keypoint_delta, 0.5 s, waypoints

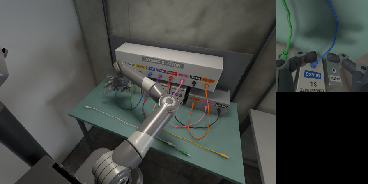R -160 723 884, -15 93 32, -98 -11 -15, 20, tips 0 -23 158, 30 125 157, 0 21 160, -30 124 157. Base. Camera 1648, -1 65 76, 100 2 0

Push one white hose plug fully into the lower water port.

R398504467453498493479501457t500500500i500500500m500500500r500501500 B500500500
